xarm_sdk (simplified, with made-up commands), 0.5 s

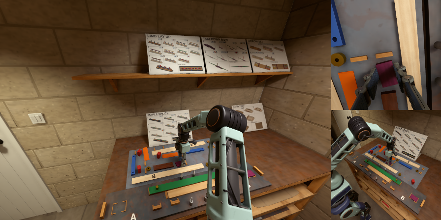R 561 -136 35, 0 1 -100, -99 -11 0, 37. Base. Camera 10 114 691, 90 -21 -39, -23 -97 0
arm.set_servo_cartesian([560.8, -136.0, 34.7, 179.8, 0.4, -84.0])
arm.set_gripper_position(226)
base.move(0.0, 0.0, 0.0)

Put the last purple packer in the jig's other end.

arm.set_servo_cartesian([542.2, -97.0, 83.4, 179.8, 0.4, -84.5])
arm.set_gripper_position(158)
base.move(-0.1, 0.0, 0.0)
